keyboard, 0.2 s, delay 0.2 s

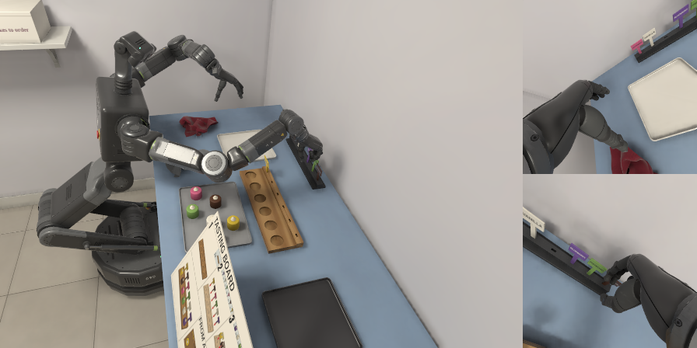R 245 822 1056, 0 100 1, 95 0 30, 25, tips 14 27 124, 23 67 125, 6 67 125, -10 40 66, -22 39 59. L -95 749 1380, 0 100 0, -92 0 -40, 96, tips 15 12 123, 21 -106 124, 4 -106 125, -13 -107 122, -28 -104 102. Base. Camera 1770, 5 66 75, 100 -7 0

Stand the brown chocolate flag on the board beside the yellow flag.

R> d20 s3 e1
